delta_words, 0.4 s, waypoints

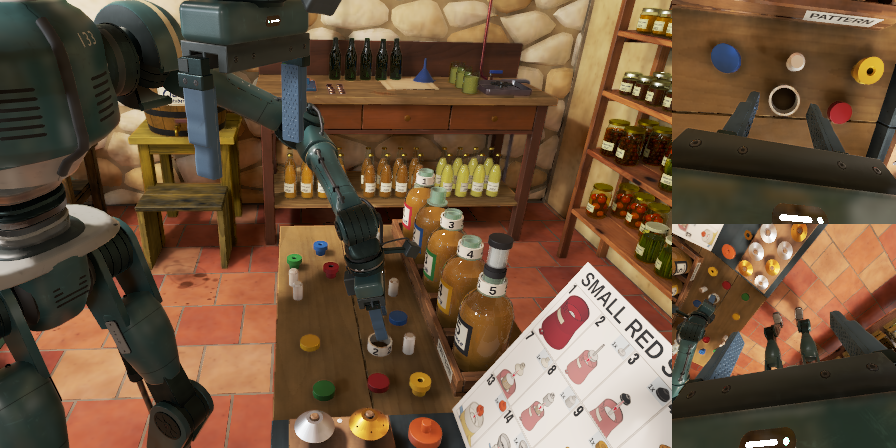R -70 147 447, 0 100 0, -51 0 -86, 110. L 100 592 770, 26 96 -1, -7 1 -100, 60. Base. Camera 655, 1 45 89, 100 -3 0

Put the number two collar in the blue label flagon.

R right 0 L down 44 near 3 tipaway 0 B500500500
